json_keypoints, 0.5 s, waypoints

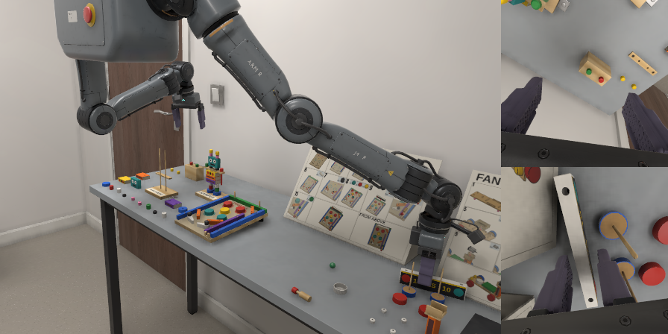R 409 -654 35, 1 0 -100, -96 -29 -1, 32. L 434 302 251, 22 7 -97, -43 90 -3, 94. Base. Camera -486 -938 536, 68 67 -28, 71 -71 3
{"right": {"points": [408.7, -653.5, 155.2, 434.1, -646.3, 35.4, 384.8, -661.3, 35.1]}, "left": {"points": [407.9, 294.1, 368.3, 408.9, 353.3, 249.4, 458.5, 250.7, 253.3]}, "base": [0.0, 0.0, 0.000]}

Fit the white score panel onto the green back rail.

{"right": {"points": [408.7, -653.4, 155.2, 420.2, -650.4, 35.3, 398.8, -656.9, 35.2]}, "left": {"points": [407.9, 294.1, 368.3, 409.0, 353.3, 249.4, 458.6, 250.8, 253.4]}}
